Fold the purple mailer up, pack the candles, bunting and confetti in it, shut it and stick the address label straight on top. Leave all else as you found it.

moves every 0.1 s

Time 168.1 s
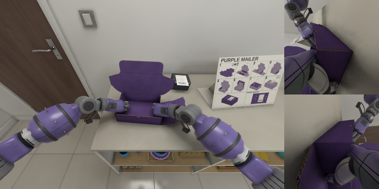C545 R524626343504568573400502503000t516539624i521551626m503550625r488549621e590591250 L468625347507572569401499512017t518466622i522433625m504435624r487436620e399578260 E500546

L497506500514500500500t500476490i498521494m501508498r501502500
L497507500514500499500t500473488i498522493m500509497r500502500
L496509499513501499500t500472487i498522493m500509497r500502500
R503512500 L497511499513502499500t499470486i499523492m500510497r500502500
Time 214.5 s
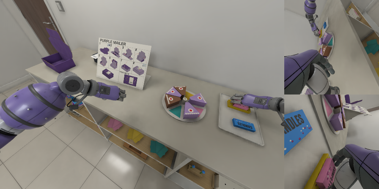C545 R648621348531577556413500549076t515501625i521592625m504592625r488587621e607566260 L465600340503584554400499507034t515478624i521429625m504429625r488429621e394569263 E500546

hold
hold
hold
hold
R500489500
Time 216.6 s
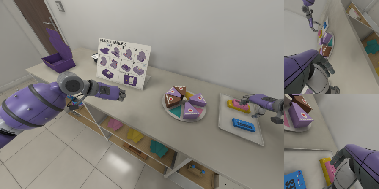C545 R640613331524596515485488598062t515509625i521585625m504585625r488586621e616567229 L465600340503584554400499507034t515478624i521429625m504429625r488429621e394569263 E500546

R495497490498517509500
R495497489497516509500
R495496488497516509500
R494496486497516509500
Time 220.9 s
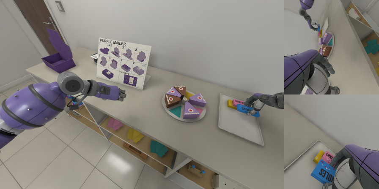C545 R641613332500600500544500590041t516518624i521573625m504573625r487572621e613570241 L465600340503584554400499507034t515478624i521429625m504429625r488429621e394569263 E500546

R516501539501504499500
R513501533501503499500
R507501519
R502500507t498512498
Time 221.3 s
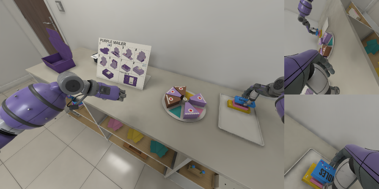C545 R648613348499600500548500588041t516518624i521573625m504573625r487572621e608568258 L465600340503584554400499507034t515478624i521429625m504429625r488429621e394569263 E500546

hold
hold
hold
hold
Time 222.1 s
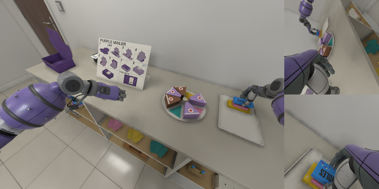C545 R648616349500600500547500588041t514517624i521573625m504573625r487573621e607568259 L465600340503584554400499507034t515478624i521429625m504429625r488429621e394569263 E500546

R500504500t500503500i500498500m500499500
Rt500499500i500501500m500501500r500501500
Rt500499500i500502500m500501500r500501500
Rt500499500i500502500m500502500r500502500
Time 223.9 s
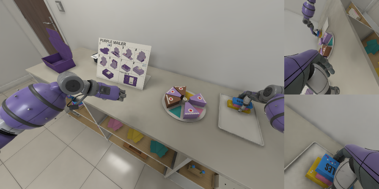C545 R648625349500600500548500588073t515503625i521591625m504591625r487592621e604571261 L465600340503584554400499507034t515478624i521429625m504429625r488429621e394569263 E500546

R500503500
hold
Rt500502500i500497500m500497500r500497500
Rt500505500i500495500m500495500r500495500
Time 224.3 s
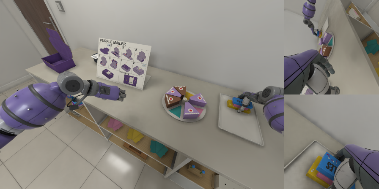C545 R648626349500600500548500588071t515504625i521589625m504590625r487590621e604571261 L465600340503584554400499507034t515478624i521429625m504429625r488429621e394569263 E500546

Rr500495500
Rt500504500i500495500m500495500r500495500
Rt500504500i500495500m500495500r500495500
Rt500504500i500495500m500495500r500495500
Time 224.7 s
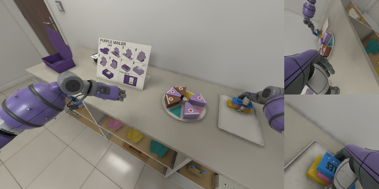C545 R648626349500600500548500588061t515508625i521584625m504584626r487585621e604571261 L465600340503584554400499507034t515478624i521429625m504429625r488429621e394569263 E500546

Rt500504500i500495500m500495500r500495500
Rt500504500i500495500m500495500r500495500
Rt499504500i500495500m500495500r500495500
Rt499499500i500499500m500499500r500495500
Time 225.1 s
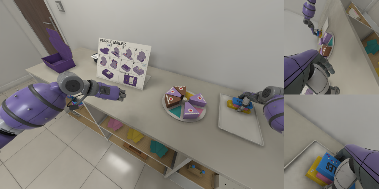C545 R648626349500600500548500588053t515511625i521579626m504579626r487579621e604571261 L465600340503584554400499507034t515478624i521429625m504429625r488429621e394569263 E500546

Rt500504500i500499500r500495500
Rt500510499i500497499m500499499r500499500
Rt500513499i500494499m500497499r501498500
hold
Rt500512499i500493500m500495500
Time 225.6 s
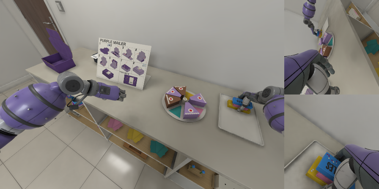C545 R648626349500600500548500588050t516512624i521578625m504578625r488578622e604571261 L465600340503584554400499507034t515478624i521429625m504429625r488429621e394569263 E500546

hold
Rm500496499
R500498500i500493499
R499489500 L500500497
R498477499 L500499494
R497466497 L500499492
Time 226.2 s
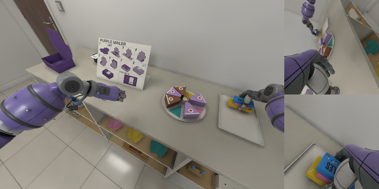C545 R648621348500600500548500588050t516512625i521577625m504577625r488577622e605570259 L466599339503584554400499507034t515478624i521429625m504429625r488429621e393568262 E500546

R494458496 L500499492
R484460494500498500500 L499499493
R473466491500497500500 L499499493
R464479488499496501500 L500499492
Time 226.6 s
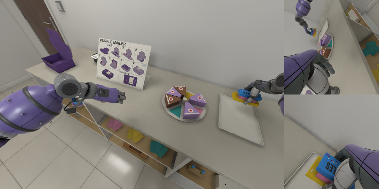C545 R641604346501600501546499589050t516512625i521577625m504577625r488577622e610568253 L465599335503584554400499507034t515478624i521429625m504429625r488429621e392568260 E500546

R458488486499495501500 L500499492
R455495485500495500500 L500500493
R455497485500495500500 L500499493
R455499485499494501500 L500499493
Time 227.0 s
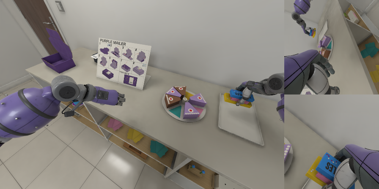C545 R622601339501600500539499592050t516512625i521577625m504577625r488577622e612571244 L465599332503584554400499507034t515478624i521429625m504429625r488429621e390567258 E500546

R455499486499494501500 L500499493
R454499486500495501500 L500499493
R454498486500495501500 L500499492
R455498485499495501500 L500499492
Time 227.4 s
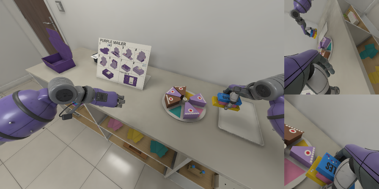C545 R601600333500600501532499595050t516512625i521577625m504577625r488577622e611574240 L465598329503584554400499507034t515478624i521429625m504429625r488429621e389566256 E500546

R456498486499495500500 L500499493
R455499486500494500500 L500499493
R456498486500494501500 L500500493
R462498488499496501500 L500500492
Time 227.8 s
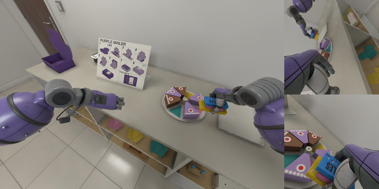C545 R582599327500600500524500597050t516512625i521577625m504577625r488577622e608578240 L465598325503584554400499507034t515478624i521429625m504429625r488429621e387566254 E500546

R470498491500497500500 L500499493
R483499495500498500500 L500499496
hold
hold
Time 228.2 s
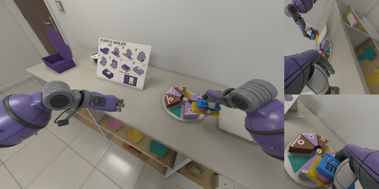C545 R574599324500600500521500598050t516512625i521577625m504577625r488577622e606580241 L465598323503584554400499507034t515478624i521429625m504429625r488429621e387565253 E500546

hold
Rt500513499m501497500r499497499
B500501500
B501502499
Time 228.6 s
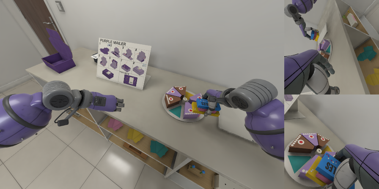C545 R574599324500600500521500598050t516512625i521577625m505578626r487577621e606580241 L465598324503584554400499507034t515478624i521429625m504429625r488429621e387565253 E500546

B501504499
B501505499
B502506498
B502508497
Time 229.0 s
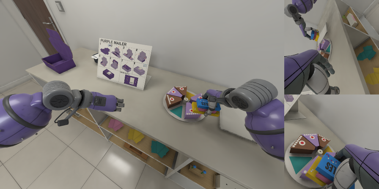C545 R574599324500600500521500598050t516512625i521577625m505577626r487577621e606580241 L465598324503584554400499507034t515478624i521429625m504429625r488429621e387565253 E500546

R500500500 B502509497
B502510498
B503511497
B503512496
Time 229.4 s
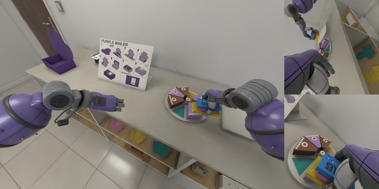C545 R574599324500600500521500598050t516512625i521577625m505577626r487577621e607580241 L465598324503584554400499507034t515478624i521429625m504429625r488429621e387565253 E500546

B504513496
B504514496
B504516496
B504517495
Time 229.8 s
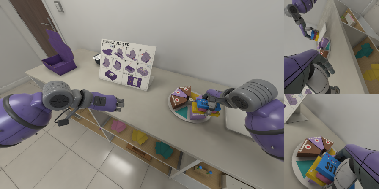C545 R574599324500600500521500598050t516512625i521577625m505577626r487577621e607580241 L465598324503584554400499507034t515478624i521429625m504429625r488429621e387565253 E500546

B504518495
B505519494
B505520494
B506521494
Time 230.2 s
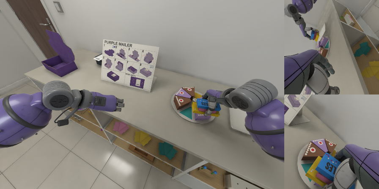C545 R574599324500600500521500598050t516512625i521577625m505577626r487577621e607580241 L465598323503584554400499507034t515478624i521429625m504429625r488429621e388565252 E500546

B506523494
B506524493
B506525492
B507525492
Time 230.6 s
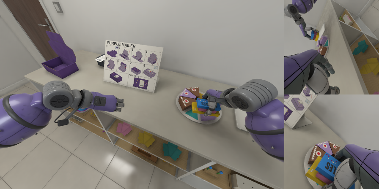C545 R574599324500600500521500598050t516512625i521577625m505577626r487577621e607580241 L465598324503584554400499507034t515478624i521429625m504429625r488429621e388565252 E500546

B507526493
B507527492
B507528492
B507529492
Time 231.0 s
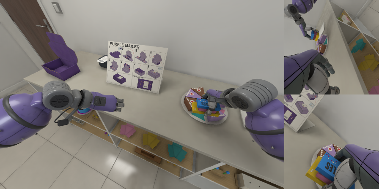C545 R574599324500600500521500598050t516512625i521577625m505577626r487577621e607580241 L465598324503584554400499507034t515478624i521429625m504429625r488429621e388565252 E500546

B508530491
B508531491
B508532491
B508532491
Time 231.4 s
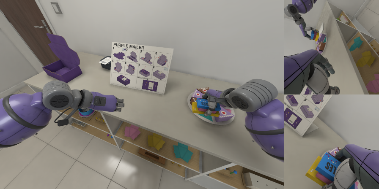C545 R574599324500600500521500598050t516512625i521577625m505577626r487577621e608580241 L465598324503584554400499507034t515478624i521429625m504429625r488429621e388565252 E500546

B509532490
B509533490
B509535490
B509535490
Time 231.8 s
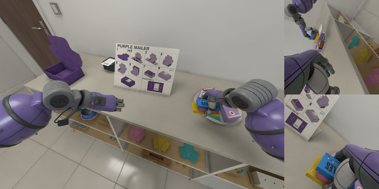C545 R574599324500600500521500598050t516512625i521577625m505577626r487577621e608580241 L465598323503584554400499507034t515478624i521429625m504429625r488429621e388565252 E500546

B509536489
B509536489
B510537489
B510538489
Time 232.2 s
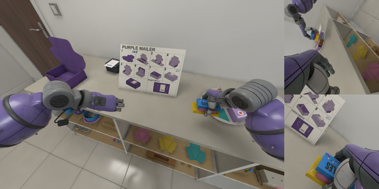C545 R574599324500600500521500598050t516512625i521577625m505577626r487577621e608580241 L465598324503584554400499507034t515478624i521429625m504429625r488429621e388565252 E500546

B510538489
B510538489
B510538489
B510539489
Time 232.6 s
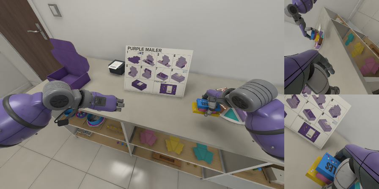C545 R574599324500600500521500598050t516512625i521577625m505577626r487577621e608580241 L465598324503584554400499507034t515478624i521429625m504429625r488429621e388565252 E500546

B510539489
Rt499513498m499497499r501498500 B511539488
B511540488
B510540488
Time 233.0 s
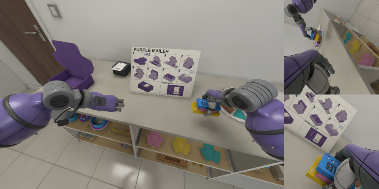C545 R574599324500600500521500598050t515512624i521577625m504578625r488577622e608580241 L465598323503584554400499507034t515478624i521429625m504429625r488429621e389565252 E500546

B510541488
B511541488
B511541488
B511540489
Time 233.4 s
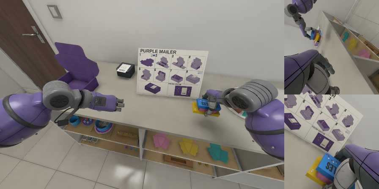C545 R574599324500600500521500598050t515512624i521577625m504578625r488577622e608580241 L465598323503584554400499507034t515478624i521429625m504429625r488429621e389565252 E500546

B511541488
B510541488
B510541488
B511541488
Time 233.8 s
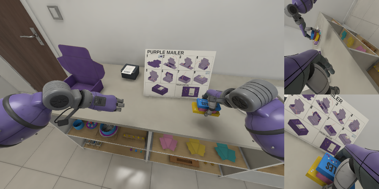C545 R574599324500600500521500598050t515512624i521577625m504578625r488577622e606580241 L465598324503584554400499507034t515478624i521429625m504429625r488429621e387565253 E500546

B511540488
B511540488
B510540488
B510540489
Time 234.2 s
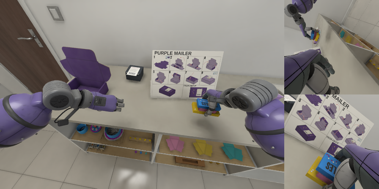C545 R574599324500600500521500598050t515512624i521577625m504578625r488577622e608580241 L465598323503584554400499507034t515478624i521429625m504429625r488429621e389565252 E500546

B511540489
B511540488
B510539488
B510539489
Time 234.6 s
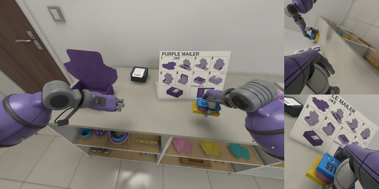C545 R574599324500600500521500598050t515512624i521577625m504578625r488577622e608580241 L465598324503584554400499507034t515478624i521429625m504429625r488429621e389565252 E500546

B510538489
B510537489
B510537489
B509536490
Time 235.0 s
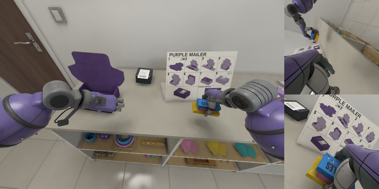C545 R574599324500600500521500598050t515512624i521577625m504578625r488577622e606580241 L465598323503584554400499507034t515478624i521429625m504429625r488429621e387565253 E500546

B509537489
B509536489
B509535490
B509533491
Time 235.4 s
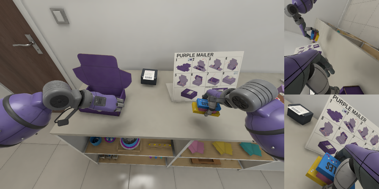C545 R574599324500600500521500598050t515512624i521577625m504578625r488577622e608580241 L465598324503584554400499507034t515478624i521429625m504429625r488429621e388565252 E500546

B509534490
B509533490
B508532491
Rt501513499m501497499r500498500 B508532491
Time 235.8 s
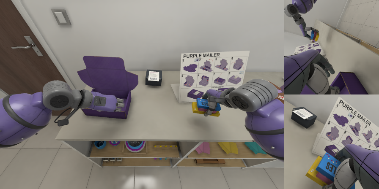C545 R574599324500600500521500598050t515512624i521577625m504578625r488577622e608580241 L465598323503584554400499507034t515478624i521429625m504429625r488429621e388565252 E500546

B508530491
B508529491
B507529492
B507529492
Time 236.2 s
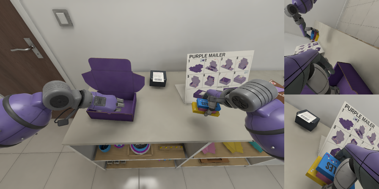C545 R574599324500600500521500598050t516512624i521577625m504578625r487577622e607580241 L465598323503584554400499507034t515478624i521429625m504429625r488429621e388565252 E500546

B507527492
B507526492
B507525492
B507524493
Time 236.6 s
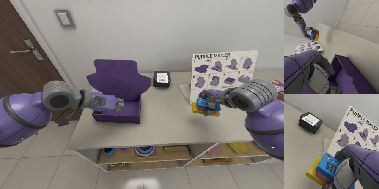C545 R574599324500600500521500598050t516512624i521577625m504578625r487577622e607580241 L465598324503584554400499507034t515478624i521429625m504429625r488429621e388565252 E500546

B506523493
B505522494
B505522494
B505521494
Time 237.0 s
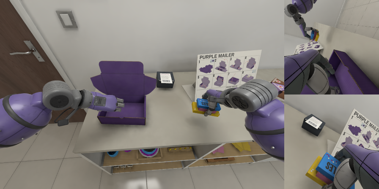C545 R574599324500600500521500598050t516512624i521577625m504578625r487577622e607580241 L465598324503584554400499507034t515478624i521429625m504429625r488429621e388565252 E500546

B505519494
B505517495
B504516495
B504516495
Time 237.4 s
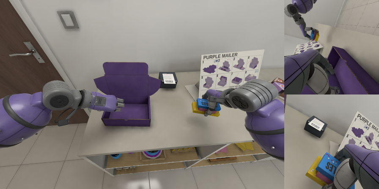C545 R574599324500600500521500598050t516512624i521577625m504578625r487577622e607580241 L465598323503584554400499507034t515478624i521429625m504429625r488429621e387565252 E500546

B504515496
B503513497
B503512497
B503511496
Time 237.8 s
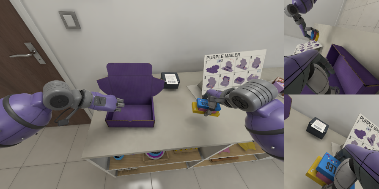C545 R574599324500600500521500598050t516512624i521577625m504578625r487577622e606580241 L465598324503584554400499507034t515478624i521429625m504429625r488429621e387565253 E500546

B503510497
B502508498
B502507498
B501506498
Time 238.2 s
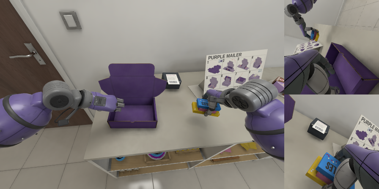C545 R574599324500600500521500598050t516512624i521577625m504578625r487577622e606580241 L465598324503584554400499507034t515478624i521429625m504429625r488429621e387565253 E500546

B501505498
B501504499
hold
hold
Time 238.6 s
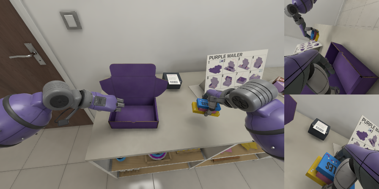C545 R574599324500600500521500598050t516512624i521577625m504578625r487577622e606580241 L466598323503584554400499507034t515478624i521429625m504429625r488429621e387565253 E500546

hold
R488500501500498500500 L499501503t500496500i500504500m500503500r500503500
R475500502500496500500 L497503508500499500500i500502500m500501500
R464501503500495500500 L496504510t501492499i500504499m500502500r500503500
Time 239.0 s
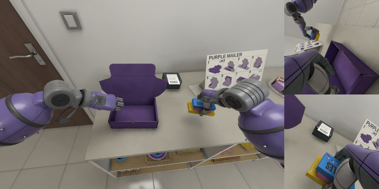C545 R567599325500600500517500599050t516512624i521577625m504578625r487577622e604581244 L465599326502584554400499507028t515475624i521431625m504430625r488431621e387565253 E500546

R458501503500494500500 L496503509t500501500i500501500m500499500
R455501503500493500500 L497503508500499500500t500497500i500503500m500501500
R454501503500493500500 L496503508t500502501i500500501m500502501
R455501503500493501500 L496503508t500498500i500501500m500501500
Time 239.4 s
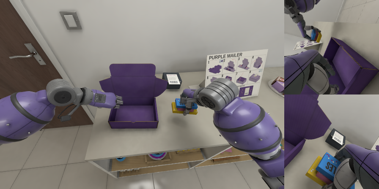C545 R547599326500600500507500600050t516512624i521577625m504578625r487577622e594586254 L463600329502584554400499506025t515473624i521433626m504431626r488432621e388566255 E500546

R453501503500493501500 L496503509500499500500t500501500i500499500m500502500
R455501503500493500500 L497504509
R454501503500493500500 L497504509499499501500
R453501503500493501500 L497503508
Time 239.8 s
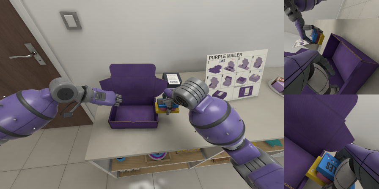C545 R526600327500600500496500600050t516512624i521577625m504578625r487577622e581590263 L462601333501585553400498504025t515473624i521433625m504433625r488432621e389567256 E500546

R454502503500493501500 L496503508500499500500
R454502503500493500500 L496503508
R454501503500493500500 L497503508
R455503505501494500500 L498502505
